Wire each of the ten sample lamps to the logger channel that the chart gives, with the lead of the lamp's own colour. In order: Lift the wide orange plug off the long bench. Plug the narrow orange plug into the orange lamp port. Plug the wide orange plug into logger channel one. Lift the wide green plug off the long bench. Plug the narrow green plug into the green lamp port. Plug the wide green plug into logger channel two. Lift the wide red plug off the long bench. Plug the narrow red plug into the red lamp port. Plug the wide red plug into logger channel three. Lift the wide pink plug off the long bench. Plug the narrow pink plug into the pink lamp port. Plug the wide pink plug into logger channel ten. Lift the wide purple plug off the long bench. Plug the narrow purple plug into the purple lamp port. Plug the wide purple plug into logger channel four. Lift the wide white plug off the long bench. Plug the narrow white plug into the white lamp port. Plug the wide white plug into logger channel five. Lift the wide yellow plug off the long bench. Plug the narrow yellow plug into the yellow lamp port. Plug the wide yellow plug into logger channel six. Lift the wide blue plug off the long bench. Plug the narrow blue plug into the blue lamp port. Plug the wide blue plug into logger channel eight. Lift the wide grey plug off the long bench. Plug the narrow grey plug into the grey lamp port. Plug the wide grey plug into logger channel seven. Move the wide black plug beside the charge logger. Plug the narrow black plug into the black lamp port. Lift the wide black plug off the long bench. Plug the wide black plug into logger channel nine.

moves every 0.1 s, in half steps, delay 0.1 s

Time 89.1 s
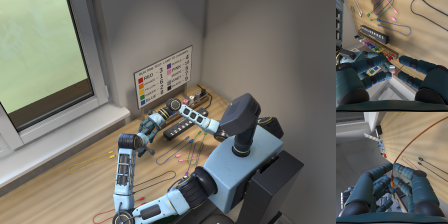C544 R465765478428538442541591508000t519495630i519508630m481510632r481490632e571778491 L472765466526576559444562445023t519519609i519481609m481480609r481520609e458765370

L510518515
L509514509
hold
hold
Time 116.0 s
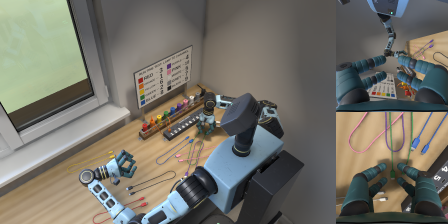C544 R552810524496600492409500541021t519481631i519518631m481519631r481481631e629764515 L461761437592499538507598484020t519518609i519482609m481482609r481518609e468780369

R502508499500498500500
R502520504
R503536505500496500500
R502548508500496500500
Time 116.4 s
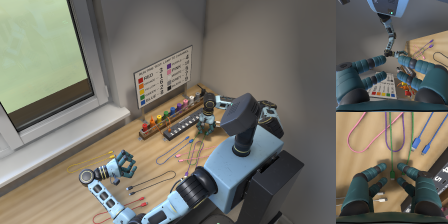C544 R552811524497600492409500540021t519481631i519519631m481519631r481481631e629764515 L461761437592499538507598484020t519518609i519482609m481482609r481518609e468780369

R503550505
R502544504501496502500
R503536501
R503530501
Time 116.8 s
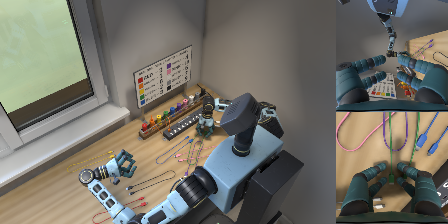C544 R552819525497600492408500539021t519481631i519518631m481519631r481481631e628766514 L461761437592499538507598484020t519518609i519482609m481482609r481518609e468780369

R503524501
R502518499
hold
hold
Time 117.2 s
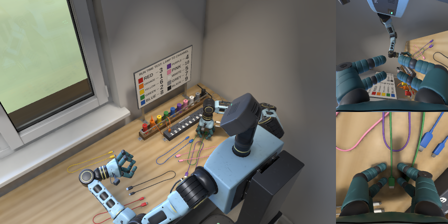C544 R552822526496600492408500538021t519481631i519518631m481519631r481481631e629767513 L461761437592499538507598484020t519518609i519482609m481482609r481518609e468780369

Rt500505500i500495500m500496501r500504501
hold
Rt500505500i500495500m500496500
Rt500505500i500495500m500494500r500505500
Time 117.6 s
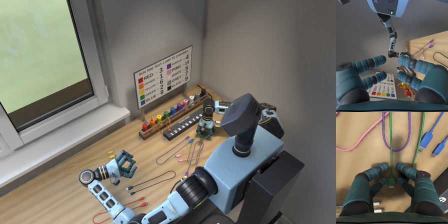C544 R552822526497600493408500538013t519485631i519515631m481518632r481482631e628767513 L461761436592499538507598484020t519518609i519482609m481482609r481518609e468780369

Rt500505500i500495500m500494500r500506500
Rt500505500i500495500m500494500
Rt500505500i500495500m500494500r500506500
Rt500505500i500495500m500494500r500507500
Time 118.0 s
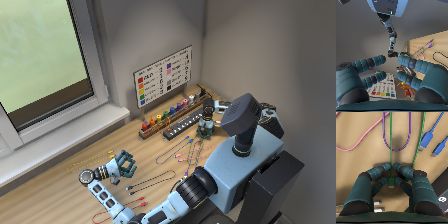C544 R552822526497600493408500538002t519491631i519510631m481513632r481483632e628767513 L461761436592499538507598484020t519518609i519482609m481482609r481518609e468780369

Rt500504500i500495500m500494499r500507499
Rt500502499i500497499m500495498r500506498
Rt500506497i500491496m500490496r500512496
R499504498t500507497i500490496m500489496r500513496
R499494498i500491496m500490496r500513496
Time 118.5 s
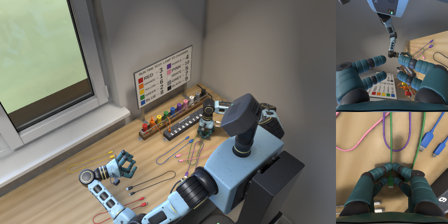C544 R552822526497600493408500538000t519494631i519507631m481510631r481483632e628767513 L461761436592499538507598484020t519518609i519482609m481482609r481518609e468780369

R500478500
R500464500i500490496m500490496r500513496
R502458499i500491496m500490496r500512496
R503464496
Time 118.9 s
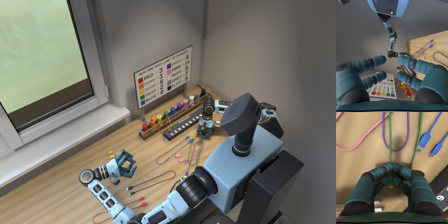C544 R552820526497600492408500538000t519495631i519506631m481509631r481484632e629767514 L461761437592499538507598484020t519518609i519482609m481482609r481518609e468780369

Rm500490496
R502490499
Rt500503499i500495498m500494498r500508498
Rm500493497
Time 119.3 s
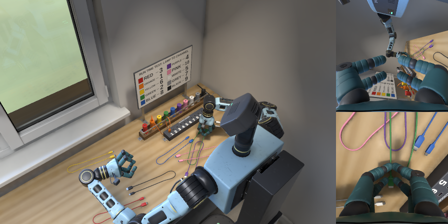C544 R552815525496600492408499538000t519495631i519506631m481510632r481485632e629766514 L461761437592499538507598484020t519518609i519482609m481482609r481518609e468780369

Rt500503498m500493497
Rt500503498i500495497
Rr500508497
R502498499i500496497
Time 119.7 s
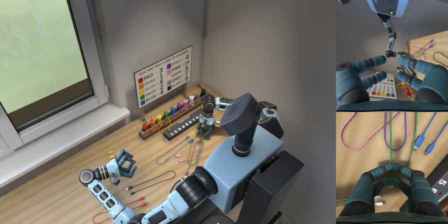C544 R552815526496600492408500538000t519494631i519507631m481510632r481484632e629766514 L461761437592499538507598484020t519518609i519482609m481482609r481518609e468780369

R500494500502498499500i500496498
R497488504505494497500t500502499
R492474511516486497500
R485460516524478495500
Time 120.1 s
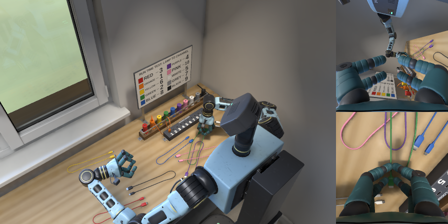C544 R551814526497600493407500537000t519494631i519507631m481510632r481485632e628765515 L461761437592499538507598484020t519518609i519482609m481482609r481518609e468780369

R478444524538468495500
R472428531548460495500
R465416539562454495500
R461406545572450497500
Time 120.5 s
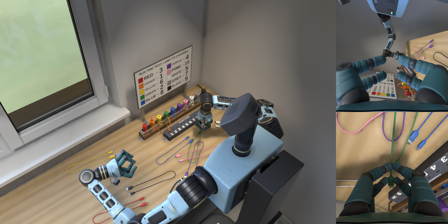C544 R548806530499599513402497520000t519494631i519507631m481510632r481485632e624763517 L461761437592499538507598484020t519518609i519482609m481482609r481518609e468780369

R459400548575448500500i500496498
R461396547577446503500 L503498501t500502500i500498500m500499500r500501500
R461392545575446509500 L510488511492500497500
R463388539570444513500 L517474527482500491500
